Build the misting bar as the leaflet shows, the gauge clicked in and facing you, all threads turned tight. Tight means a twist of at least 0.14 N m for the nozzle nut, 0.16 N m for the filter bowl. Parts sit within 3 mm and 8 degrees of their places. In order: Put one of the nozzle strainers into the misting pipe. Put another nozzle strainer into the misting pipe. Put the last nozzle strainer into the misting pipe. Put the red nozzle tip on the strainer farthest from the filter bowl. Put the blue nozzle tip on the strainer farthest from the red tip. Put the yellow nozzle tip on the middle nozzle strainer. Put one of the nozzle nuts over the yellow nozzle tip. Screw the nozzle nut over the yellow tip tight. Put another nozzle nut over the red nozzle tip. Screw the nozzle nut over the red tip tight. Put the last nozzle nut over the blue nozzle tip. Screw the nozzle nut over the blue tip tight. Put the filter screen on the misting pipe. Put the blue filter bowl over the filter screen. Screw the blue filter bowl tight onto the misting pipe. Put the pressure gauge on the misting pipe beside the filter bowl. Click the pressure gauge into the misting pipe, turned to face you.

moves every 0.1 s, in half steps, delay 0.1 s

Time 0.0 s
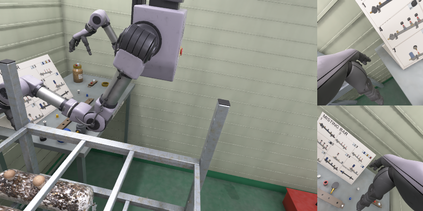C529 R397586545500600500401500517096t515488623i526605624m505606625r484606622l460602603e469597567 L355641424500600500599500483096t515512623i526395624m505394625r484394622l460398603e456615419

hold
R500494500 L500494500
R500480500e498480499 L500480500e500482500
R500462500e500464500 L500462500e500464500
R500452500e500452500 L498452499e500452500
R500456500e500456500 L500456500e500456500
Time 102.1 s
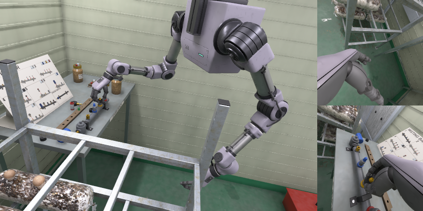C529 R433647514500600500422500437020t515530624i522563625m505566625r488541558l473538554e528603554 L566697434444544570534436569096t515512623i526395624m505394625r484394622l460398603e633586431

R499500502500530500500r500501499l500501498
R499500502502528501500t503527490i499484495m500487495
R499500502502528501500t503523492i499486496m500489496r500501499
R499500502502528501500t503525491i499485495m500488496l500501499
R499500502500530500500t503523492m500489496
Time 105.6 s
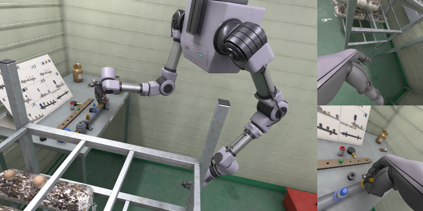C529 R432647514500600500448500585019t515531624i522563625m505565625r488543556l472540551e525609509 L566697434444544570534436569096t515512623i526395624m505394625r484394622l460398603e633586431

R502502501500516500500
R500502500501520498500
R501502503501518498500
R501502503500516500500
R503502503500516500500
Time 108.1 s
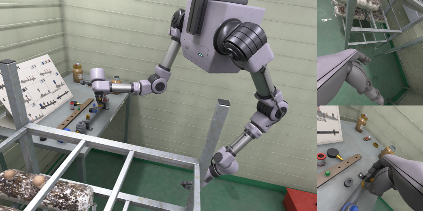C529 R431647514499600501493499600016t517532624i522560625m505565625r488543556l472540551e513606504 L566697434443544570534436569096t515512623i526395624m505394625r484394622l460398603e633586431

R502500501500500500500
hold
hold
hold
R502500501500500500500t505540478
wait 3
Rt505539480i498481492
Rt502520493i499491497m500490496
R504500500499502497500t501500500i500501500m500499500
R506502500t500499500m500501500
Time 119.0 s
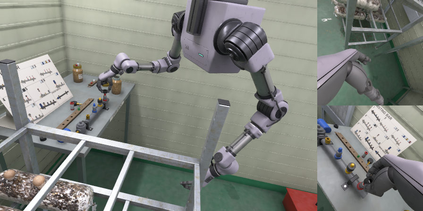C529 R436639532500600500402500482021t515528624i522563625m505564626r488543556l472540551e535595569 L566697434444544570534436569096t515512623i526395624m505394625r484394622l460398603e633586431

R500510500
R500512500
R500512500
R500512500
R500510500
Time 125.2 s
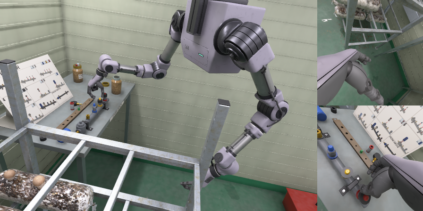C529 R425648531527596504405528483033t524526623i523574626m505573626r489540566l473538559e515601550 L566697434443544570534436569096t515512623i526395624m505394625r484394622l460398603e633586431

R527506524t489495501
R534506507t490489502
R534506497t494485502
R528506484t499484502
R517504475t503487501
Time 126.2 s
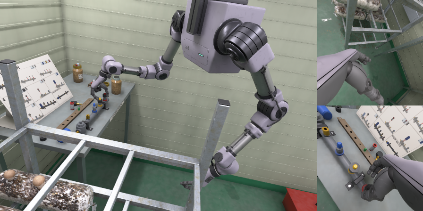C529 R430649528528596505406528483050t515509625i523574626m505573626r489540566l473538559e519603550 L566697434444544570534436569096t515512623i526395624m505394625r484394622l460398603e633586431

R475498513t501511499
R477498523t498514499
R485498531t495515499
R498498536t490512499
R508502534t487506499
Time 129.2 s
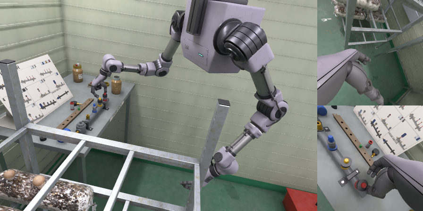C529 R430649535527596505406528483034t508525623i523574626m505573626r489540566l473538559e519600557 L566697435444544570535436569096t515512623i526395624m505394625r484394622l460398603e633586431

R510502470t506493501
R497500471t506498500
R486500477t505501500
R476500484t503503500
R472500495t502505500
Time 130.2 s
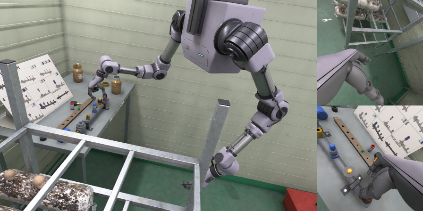C529 R426650529528596504405528483048t527511625i523574626m505573626r489540566l473538559e515602549 L566697434444545570534436569096t515512623i526395624m505394625r484394622l460398603e633586431

R513496538t486515499
R520498534t481514498
R524500525t478512498
R524502516t476507499
R519504506t476501500
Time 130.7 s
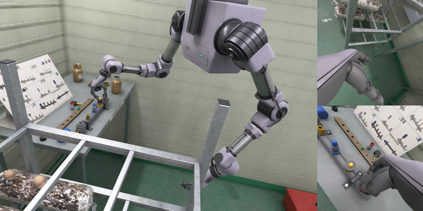C529 R431649531527596504405527484030t530529622i523574626m505573626r489540566l473538559e519601555 L566697433444544570534436569096t515512623i526395624m505394625r484394622l460398603e633586431

R513504499t478497500
R512502507t482499499
R514498514498494504500t488503498
R514494514493476517500t494504499
R512488507488458530500t503500501
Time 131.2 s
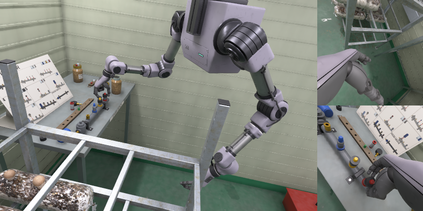C529 R435649533525597505405526481036t505523623i523574626m505573626r489540566l473538559e523601556 L566697435444544570534436569096t515512623i526395624m505394625r484394622l460398603e633586431

R513488501486452533500t509497502
R511488500487456531500t510496502
R507492499492474520500
hold
Rt501499500
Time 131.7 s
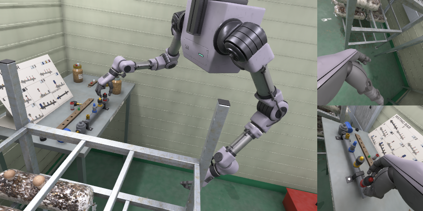C529 R436646533501600501414501450039t514520625i523574626m505573626r489540566l473538559e532591574 L566697435444544570534436569096t515512623i526395624m505394625r484394622l460398603e633586431

hold
Rt501504500i500497500m500498500
Rt501507500i499494500m500494500
hold
Rt500506500i499494500m500494500
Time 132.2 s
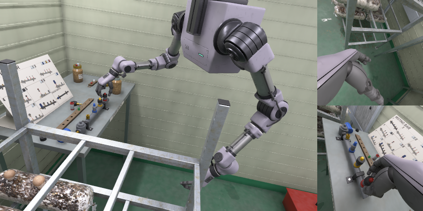C529 R436646532501600500414501450031t515524625i523570626m505570626r489540566l473538559e532590574 L566697434444544570534436569096t515512623i526395624m505394625r484394622l460398603e633586431

Rt500506500i499494500m500494500
Rt500505500i499494500m500494500
Rt500501499i499494499m500500499
Rt500509498m500495498
Rt502523492i499490496m500489495r500500497l500500498
Rt503534486i499484494m500483493
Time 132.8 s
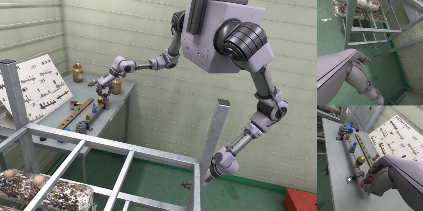C529 R436646532501600500414501450022t515529625i522564626m505566626r489540566l473538559e532590574 L566697434444544570534436569096t515512623i526395624m505394625r484394622l460398603e633586431

Rt503527490i499487496m500486495r500500497l500500497
R499500502499510502500i499487496m500486494r500500497
R497500501499522502500l500500498
R498500499500528500500t503528489i499486495m500486494r500500497l500500498
R497500501500530500500t503530488i499485495m500485494r500500497l500500498
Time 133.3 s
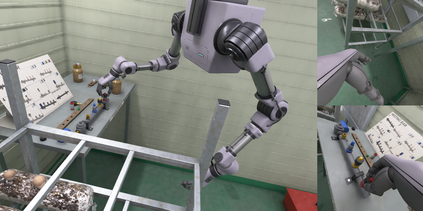C529 R436647532500600500409500458020t515530624i522564625m505565625r489540561l473538556e533592573 L566697434444544570534436569096t515512623i526395624m505394625r484394622l460398603e633586431

R499500502500530500500t504533486i499484494m500483493l500500498
R499500502502528501500t504535485i499483494m500482492r500501497l500501498
R497500501502528501500t504535483i499482493l500501498
R499500502500530500500l500501498
R499500502500530500500r500501499
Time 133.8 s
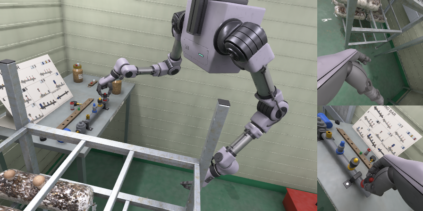C529 R436647532500600500401500484019t515531624i522563625m505565625r488541557l473539553e537597565 L566697434444544570534436569096t515512623i526395624m505394625r484394622l460398603e633586431

R498500504503528499500
R498500504503528499500t504535484m500481491r500501499l500501499
R498498504500530500500
R498498504500530500500
R498500504503528499500
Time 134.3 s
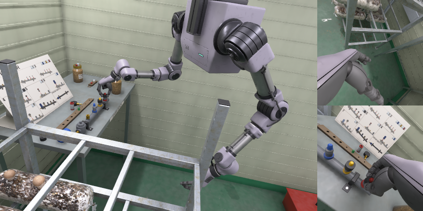C529 R436647532500600499401500510019t515531624i522563625m505565625r488542556l472540551e538602556 L566697434444544570534436569096t515512623i526395624m505394625r484394622l460398603e633586431

R498500504503528499500
R500498504500530500500
R500498504500528500500
R500500504503528499500
R500500504503530499500
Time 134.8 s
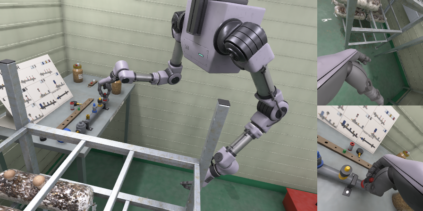C529 R436647532500600499406500535019t515531624i522563625m505565625r488542556l472540551e538606546 L566697434444544570534436569096t515512623i526395624m505394625r484394622l460398603e633586431

R500498504501530498500
R500498504501528498500
R500500504503528499500
R502500505502528501500
R502498505500530500500
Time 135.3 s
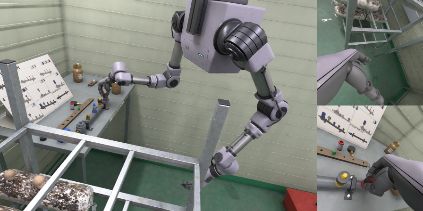C529 R435647532500600500419500558019t515531624i522563625m505565625r488542556l472540551e535608537 L566697434443544570534436569096t515512623i526395624m505394625r484394622l460398603e633586431

R502498505501530498500
R502500505501528498500
R502500505501528498500
R502498505503528499500
R502498505503530499500
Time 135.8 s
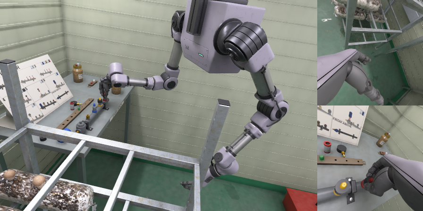C529 R435647532500600499436500577019t515531624i522563625m505565625r488542556l472540551e531609531 L566697434443544570534436569096t515512623i526395624m505394625r484394622l460398603e633586431

R502500505501528498500
R502498505501518498500
hold
hold
R501500503500500500500
hold
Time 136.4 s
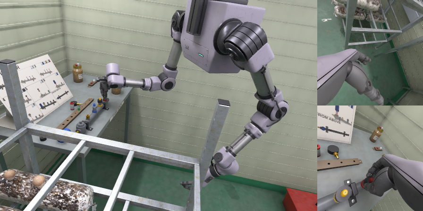C529 R435647532500600500449500586019t515531624i522563625m505565625r488542556l472540551e528610527 L566697434444544570534436569096t515512623i526395624m505394625r484394622l460398603e633586431

hold
hold
R500500500500500500500
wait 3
Rt504533486i499484495m500482492
Rt502517495i499492498m500491497
Rt500499500i500501500m500499500
Rm500501500
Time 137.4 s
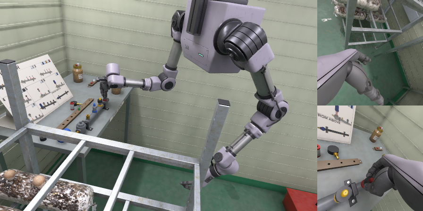C529 R435647532500600500450500586020t515530624i522563625m505565626r488542556l472540551e528610527 L566697434444544570534436569096t515512623i526395624m505394625r484394622l460398603e633586431

hold
Rt500501500i500501500m500501500
Rt500500499i500501500m500501500
Rt500495500i500505500m500505500r500500501l500500501
Rt500491499i501510499m500509499r500499505l500499504
Rt500491500i501509500r500497506l501498505
Rt500495500i500505500m500503499r500498507l501498506
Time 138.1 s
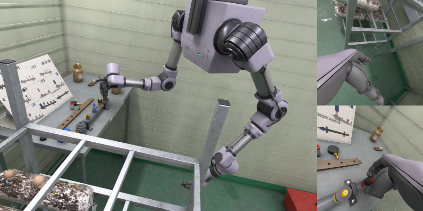C529 R435647532500600500450500586036t515522624i523571625m505573625r488542559l472539553e528610527 L566697434444544570534436569096t515512623i526395624m505394625r484394622l460398603e633586431

Rm500499500r500499505
Rt500501500r500500504l500500503
R501500503500492500500l500500502
R503498503501480498500
R503500503501470498500
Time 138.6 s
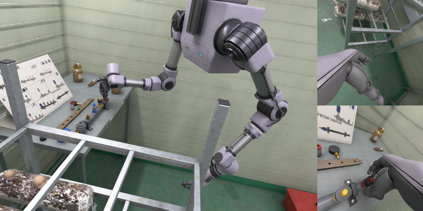C529 R435647532500600500446500584040t515520624i523574625m505574625r489540566l473538559e528610527 L566697434444544570534436569096t515512623i526395624m505394625r484394622l460398603e633586431

R502500501500464500500
R500500500500462500500
R500500500500460500500
R498500499498460499500
R500500500498460499500
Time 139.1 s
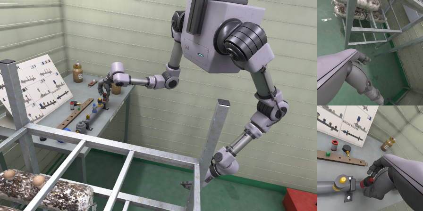C529 R435647532501600501421500562040t515520624i523574625m505574625r489540566l473538559e533609534 L566697434444544570534436569096t515512623i526395624m505394625r484394622l460398603e633586431

R500500500499462502500
R500500500499460502500
R500500500500460500500
R498500499500460500500
R499500497498460499500
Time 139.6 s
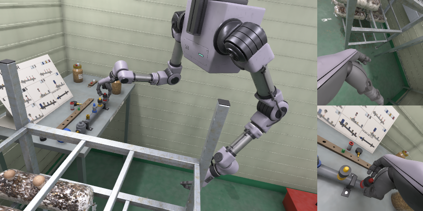C529 R435647532500600501405500530040t515520624i523574625m505574625r489540566l473538559e537606545 L566697434444544570534436569096t515512623i526395624m505394625r484394622l460398603e633586431

R500500500498460499500
R500500500500460500500
R500500500500462500500
R500500500498464499500
R500500500498468499500
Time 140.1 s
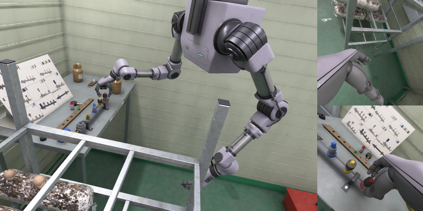C529 R435647532501600501400501495040t515520624i523574625m505574625r489540566l473538559e537602557 L566697434444544570534436569096t515512623i526395624m505394625r484394622l460398603e633586431

R500500500500478500500
R500500500499490502500
hold
hold
hold
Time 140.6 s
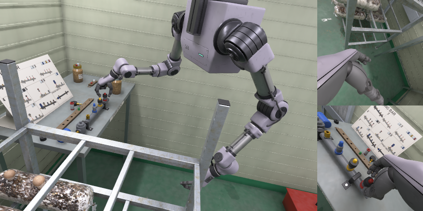C529 R435647532500600500402500482040t515520624i523574625m505574625r489540566l473538559e536598564 L566697434444544570534436569096t515512623i526395624m505394625r484394622l460398603e633586431

hold
R500500500500500496500
R496506500502500484500
R491510501506500470500
R489510500506500464500
R490508498506500464500
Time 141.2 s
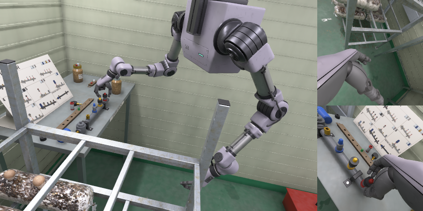C529 R434648532514599502403514482039t515520624i523574625m505574625r489540566l473538559e531599561 L566697434444544570534436569096t515512623i526395624m505394625r484394622l460398603e633586431

R492506492505500476500
R493502486
R492500484
R486500486t501502500
R480500485
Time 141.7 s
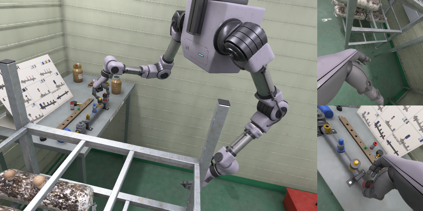C529 R433649530528596505406528482042t514517624i523574625m505574625r489540566l473538559e521602553 L566697434444544570534436569096t515512623i526395624m505394625r484394622l460398603e633586431

R473498487
R467498495t501507500
R466498508t499509500
R474498522t497510499
R481496531t495511499
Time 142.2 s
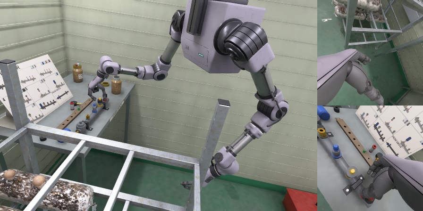C529 R427649528528596505406528483042t521517625i523574625m505574625r489540566l473538559e516603548 L566697434444544570534436569096t515512623i526395624m505394625r484394622l460398603e633586431

R495498539t492508499
R503498540t487509499
R514498538t483507499
R531504526t486495500
R536504502t493492500
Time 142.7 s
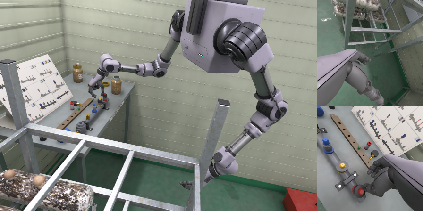C529 R427649535527596505405528483028t513531623i523574625m505574625r489540566l473538559e516600554 L566697435444544570535436569096t515512623i526395624m505394625r484394622l460398603e633586431

R529502488t497491501
R520500478t501492501
R510500470t504494501
R496500468t507497501
R484500472t507500500
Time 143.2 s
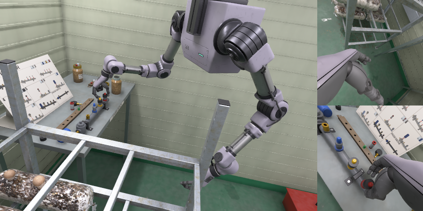C529 R433649531528596505406528482043t508516624i523574625m505574625r489540566l473538559e521601554 L566697435444544570534436569096t515512623i526395624m505394625r484394622l460398603e633586431

R473498482t507504500
R466498493t505507500
R466498508t503509499
R470498520t499510499
R481496531t496509499
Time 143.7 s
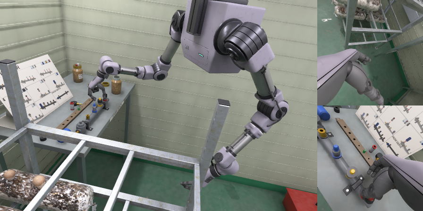C529 R427649528528596505406528483043t521516624i523574625m505574625r489540566l473538559e516603548 L566697434443544570534436569096t515512623i526395624m505394625r484394622l460398603e633586431

R494498536t494507499
R505498541t488508499
R516498539t484504500
R532504522t488494501
R536506502t493491501
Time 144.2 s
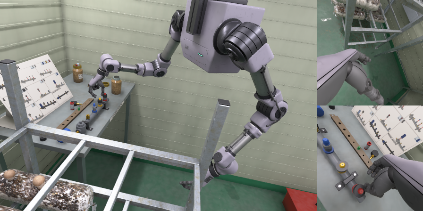C529 R427649535527596505405528483028t513531622i523574625m505574625r489540566l473538559e516600554 L566697435444544570535436569096t515512623i526395624m505394625r484394622l460398603e633586431

R529502486t498489501
R524500479t501490501
R519500484t504493501
R518500494498498504500t506497501
R514494502494480515500t505500501
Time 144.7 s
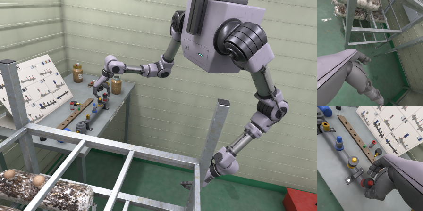C529 R434649532527596505406528482042t511517624i523574625m505574625r489540566l473538559e522601556 L566697434444544570534436569096t515512623i526395624m505394625r484394622l460398603e633586431

R512488503488460530500t503502500
R512486503486454535500t502503500
R511488500486456533500
R505492498492474520500
hold
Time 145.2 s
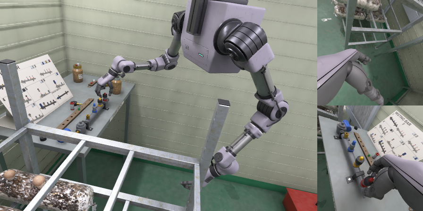C529 R436647533502600501413502451040t515519624i523574625m505574625r489540566l473538559e531592572 L566697435444544570534436569096t515512623i526395624m505394625r484394622l460398603e633586431

hold
hold
R499500502t500501500i500499500m500499500
Rt500505500i500496500m500495500
hold
Rt500505500i500496500m500495500
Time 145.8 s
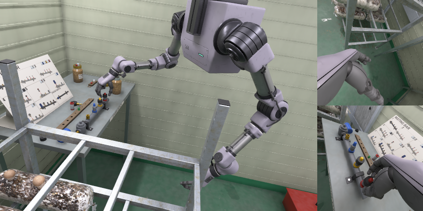C529 R436646532500600500414500450035t515522624i523572625m505571625r489540566l473538559e532590575 L566697434444544570534436569096t515512623i526395624m505394625r484394622l460398603e633586431

Rt500504500i500496500m500495500
Rt500504500i500496500m500495500
Rt500504500i500496500m500495500
Rt500504500i500496500m500498500
Rt500499500i500496500m500501500
Rt500499500i500496500m500501500
